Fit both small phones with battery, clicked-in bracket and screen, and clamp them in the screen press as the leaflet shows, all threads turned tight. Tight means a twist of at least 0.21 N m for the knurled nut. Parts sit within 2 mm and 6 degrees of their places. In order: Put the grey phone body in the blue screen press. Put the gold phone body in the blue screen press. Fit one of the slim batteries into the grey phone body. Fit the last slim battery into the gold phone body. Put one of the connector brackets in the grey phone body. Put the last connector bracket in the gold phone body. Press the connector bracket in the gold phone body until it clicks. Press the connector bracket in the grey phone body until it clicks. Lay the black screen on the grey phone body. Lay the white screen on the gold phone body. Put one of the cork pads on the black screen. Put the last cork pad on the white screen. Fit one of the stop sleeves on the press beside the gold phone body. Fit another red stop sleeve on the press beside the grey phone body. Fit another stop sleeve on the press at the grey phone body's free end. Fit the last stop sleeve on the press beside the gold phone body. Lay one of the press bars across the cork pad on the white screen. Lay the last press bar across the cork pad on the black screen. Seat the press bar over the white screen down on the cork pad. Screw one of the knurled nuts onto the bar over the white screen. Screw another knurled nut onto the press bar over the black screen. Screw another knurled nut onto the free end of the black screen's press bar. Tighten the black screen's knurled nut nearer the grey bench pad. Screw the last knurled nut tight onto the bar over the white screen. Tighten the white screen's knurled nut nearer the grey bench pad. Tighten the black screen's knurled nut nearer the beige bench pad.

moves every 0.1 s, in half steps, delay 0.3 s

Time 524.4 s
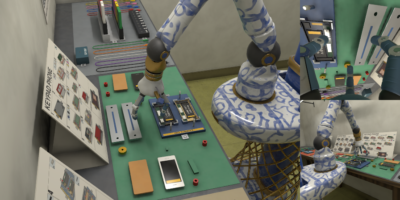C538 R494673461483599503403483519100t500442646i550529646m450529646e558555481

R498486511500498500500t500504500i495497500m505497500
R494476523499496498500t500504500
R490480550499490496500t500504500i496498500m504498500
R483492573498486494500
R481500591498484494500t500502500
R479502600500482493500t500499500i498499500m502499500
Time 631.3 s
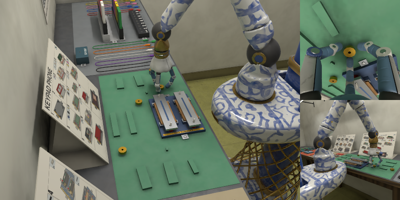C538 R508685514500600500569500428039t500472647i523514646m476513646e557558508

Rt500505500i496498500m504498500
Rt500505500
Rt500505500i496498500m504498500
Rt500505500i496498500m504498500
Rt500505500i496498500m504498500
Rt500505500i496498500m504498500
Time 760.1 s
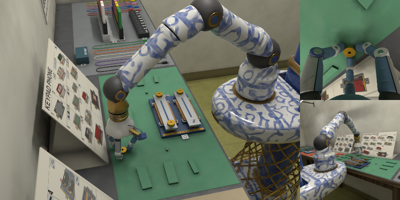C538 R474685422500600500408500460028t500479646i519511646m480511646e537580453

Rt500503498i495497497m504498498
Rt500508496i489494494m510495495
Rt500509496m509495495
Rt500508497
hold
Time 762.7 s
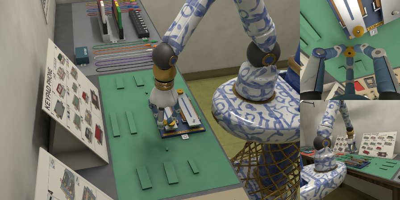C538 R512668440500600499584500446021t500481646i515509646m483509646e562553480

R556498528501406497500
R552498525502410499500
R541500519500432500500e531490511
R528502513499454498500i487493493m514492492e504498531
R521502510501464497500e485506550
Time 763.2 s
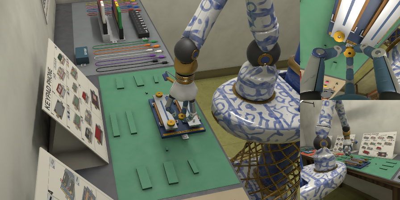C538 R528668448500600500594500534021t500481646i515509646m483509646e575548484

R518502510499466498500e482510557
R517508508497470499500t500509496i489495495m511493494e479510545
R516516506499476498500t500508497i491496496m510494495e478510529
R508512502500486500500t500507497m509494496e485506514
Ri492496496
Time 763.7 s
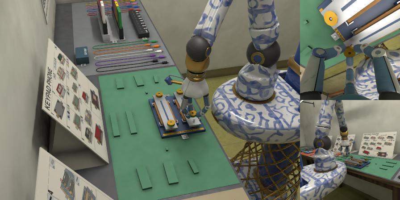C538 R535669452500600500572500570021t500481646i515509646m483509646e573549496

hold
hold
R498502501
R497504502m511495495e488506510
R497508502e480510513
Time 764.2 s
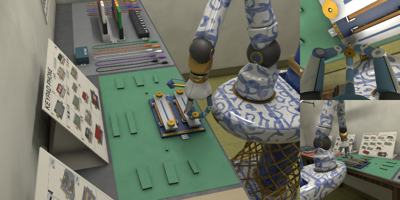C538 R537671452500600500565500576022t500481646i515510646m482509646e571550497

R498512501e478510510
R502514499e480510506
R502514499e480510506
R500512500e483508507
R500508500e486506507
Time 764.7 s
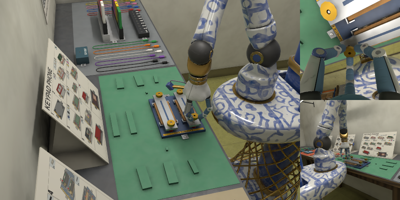C538 R536674452500600500565500576022t500481646i515510646m483510646e566552500

hold
Rt500508497i491494496m511494495
Rt500509496i490493495m512493494
Rt500510496i488493494m514492493
R501502502500508500500t500512494i485491492m517490491
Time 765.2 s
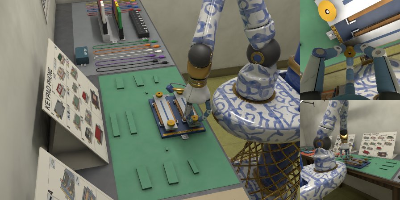C538 R536676452500600500565500576022t500482646i516509646m483510646e563554501

R500502500500548500500t500514493i483490490m519489489e499500496
R502504499502592499500i482491490
R503504501502610499500m518488489
R502502499500614500500
R502502499500614500500
R502500499502616499500
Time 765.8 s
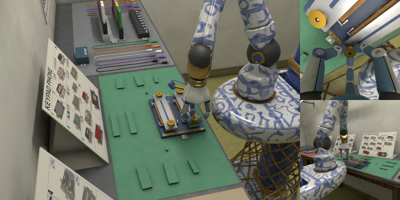C538 R536676452500600500588500548021t500482645i516508646m484510645e564553499

R501500497502616499500
R501500497500614500500
R501500497501612502500
R499500496502614499500t500514493i481493490m517488489
R499500496502614499500
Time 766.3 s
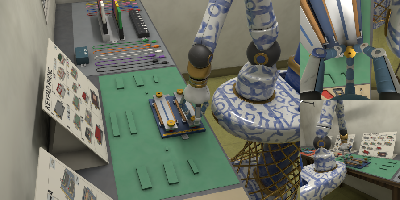C538 R537676452500600500577500436021t500482645i516508646m484510645e572549488

R499500498500614500500
R499500498501614502500
R499500498500612500500
R497500499500614500500
R497500499500614500500
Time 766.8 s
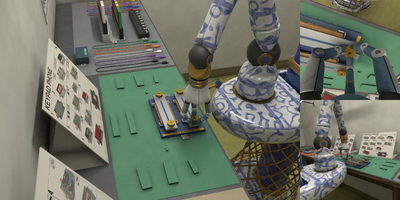C538 R537676452500600500479500402021t500482645i516508646m483509645e574548483

R497500499501612502500
R498500501501614502500
R498500501500614500500
R498500501500612500500
R498500501500612500500
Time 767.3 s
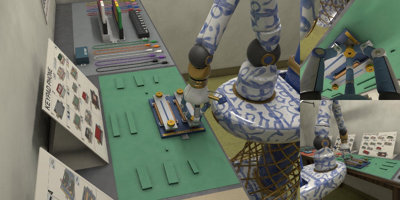C538 R537676451500600500404500473021t500482646i515508646m483509645e576548480

R499500503500614500500
R499500503503614501500
R499500503503614501500
R501500502500612500500
R501500502500612500500
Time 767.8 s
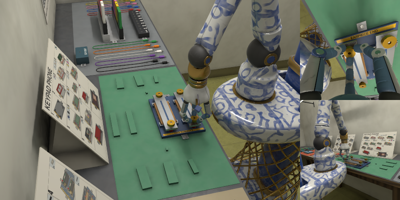C538 R536676452500600499431501573021t500482646i515508646m483509645e577548478

R501500502503612501500
R503500501503610501500
R503500501501592502500
R503500501500570500500
R503500501500564500500
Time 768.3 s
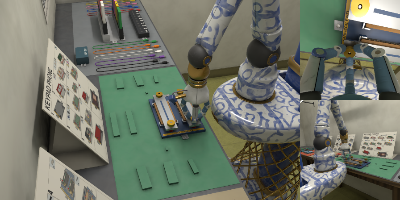C538 R536676452500600500532500595021t500482645i515509646m483509645e578548476

R503500501500556500500
R503500501502544499500
R503500501502534499500
R502500499501530502500t500515493i482494491
R503500501501530502500
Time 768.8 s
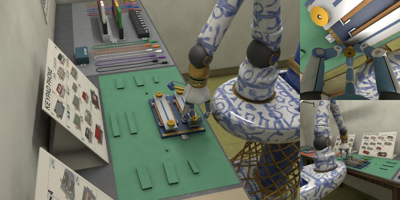C538 R536676452500600499583500556021t500482645i515508646m483509645e579548474

R503500501502530499500
R501500502502530499500
R500500500501528502500
hold
R500498500500504500500t500510496i488496495m513491494
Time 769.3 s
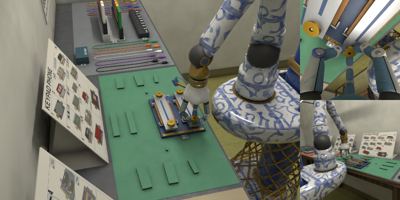C538 R537676452500600499595500531021t500482646i515509646m483509645e584549465

Rm513491493
hold
Rt500507497i492497496m509494495e505502492
R502500499500498500500t500502499i498499499m502499499
R502500499500496500500t500499500i501500500m499500500
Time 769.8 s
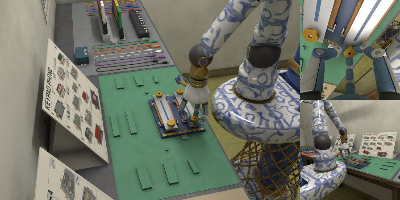C538 R537676452500600500598500519021t500482646i515510646m482509646e587550460

R501500502500492500500t500499500i501501500m499501500e505504492
R500500500500478500500t500498500i501501500m498501500e506504487
R500500500500444500500t500498500i502502500m498501500e501502497
R498498501500412500500t500497500i503502500m497502500
R498498501501396497500t500497499m499501500
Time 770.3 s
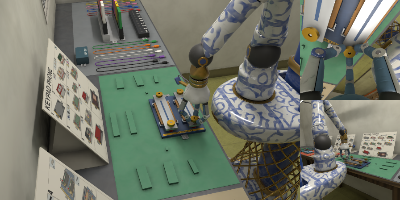C538 R537676452500600500597500524025t500480646i516510646m480510646e588550457

R500498500499390498500t500498500i503502500
R499500498500388500500i503501500m500501500
R500498500500388500500t500499501
R499498498499388498500i502500500
R497498499499388498500t500499500m499501500
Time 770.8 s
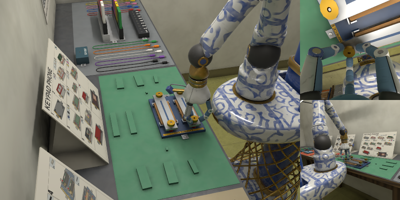C538 R537676452500600500541500591032t500476646i520513646m478511646e585549463

R498500501499388498500m499501501
R500500500499388498500
R500498500499388498500
R500498500499388498500
R501500497499388498500
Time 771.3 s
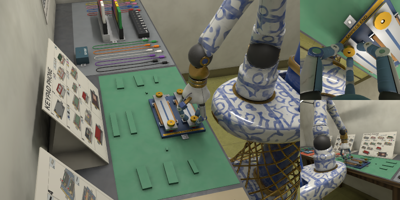C538 R536676452500600500439500579036t500474646i522513646m478513646e583548468

R499500498500388500500
R500500500499388498500
R503500501499386498500
R502500499499386498500
R502500499499388498500
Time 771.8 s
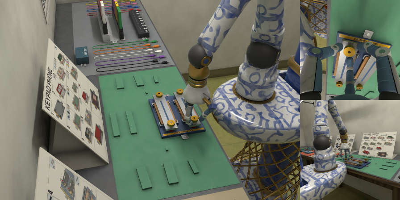C538 R536675452500600500401500483036t500474646i522513646m477513647e581548471

R500500500499388498500
R501500502500388500500
R501500502498388501500
R500500500499388498500
R500500500499388498500
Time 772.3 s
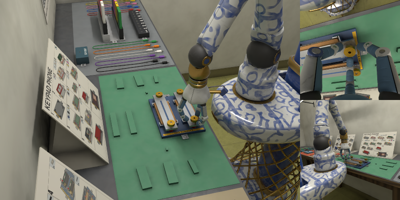C538 R536676452500600500469500405036t500474646i522513646m477513647e580548473

R501500502500386500500
R501498502500386500500e502500499
R500500500499388498500
R500500500499388498500
R499500503500398500500
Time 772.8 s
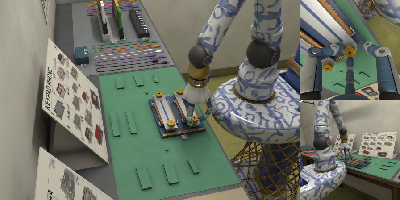C538 R537676452500600500570500429036t500474646i522513646m477513647e580548474

R501500502498430501500
R500500500498456501500
R500500500500466500500
R501500502500468500500
R501500502500468500500
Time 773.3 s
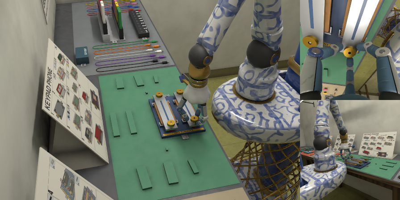C538 R537676452500600500600500507036t500474646i522513646m477513647e579548475

R500500500500468500500
R500500500499468498500e486502519
R500500500499468498500
R498500501500468500500e477504541
R500500500500468500500e475504545
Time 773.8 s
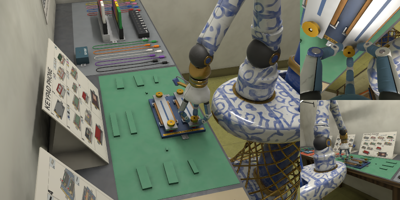C538 R537676452500600500592500538036t500474646i522513646m477513647e578548477

R500498500497468499500e476506544
R499498498497468499500e475508543
R501500497498468501500e472510545
R499500498500474500500e476510537
R500500500
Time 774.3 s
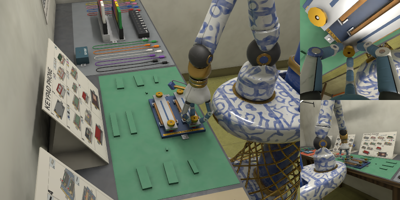C538 R537676452500600500576500565036t500474646i522513646m477513647e571549489

hold
hold
hold
Rt500504500i496498500m505497500
hold
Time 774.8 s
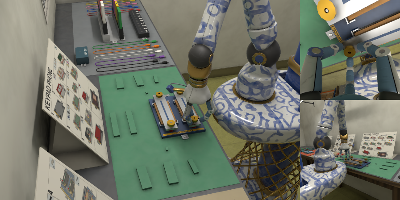C538 R537676452500600500566500575036t500474646i522513646m477513647e568551493

Rt500504500i496498500m505497499
Rt500504500i496498500m505497499
Rt500504500i496498500m505497500
Rt500499500i496497500m501499500
Rt500505498i494496497m506497497
Rt500511495i487492492m513492492
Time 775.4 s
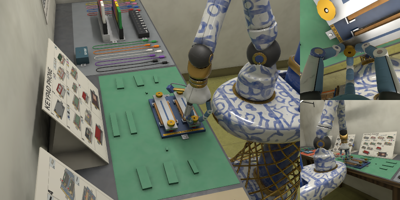C538 R537676452500600500566500575024t500479647i518510647m483510647e568551493

Rt500517492i480489488m520489488
hold
R500498500500520500500i482489489e497502507
R500498500500566500500i483488489m518489489e497502509
R500498500500600500500m517488489
R500498500500610500500
R499498498501614502500
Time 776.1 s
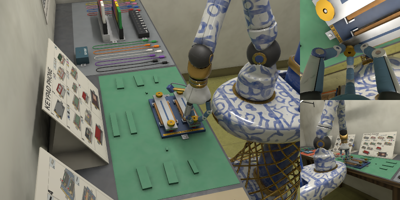C538 R537676452500600500576500565021t500481646i516509646m486510646e568551494

R499498498503614501500
R500498500502612499500
R500498500500612500500
R500498500500612500500i482490489m516487489
R500498500502614499500
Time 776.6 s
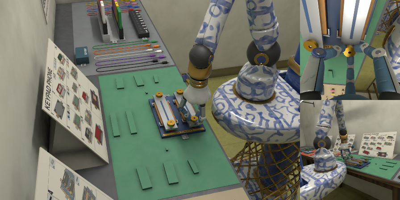C538 R537676452500600500594500466021t500481646i516509646m486510646e572549487

R500498500502612499500
R500498500500612500500
R500498500501614502500
R500498500502614499500
R500498500502612499500
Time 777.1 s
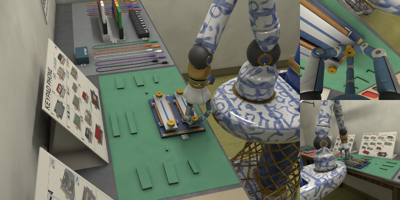C538 R537676451500600500514500401021t500481646i516509646m485509646e574548483

R500500500500612500500
R500498500500612500500m516486489
R500498500500612500500
R500498500501614502500
R500498500503612501500
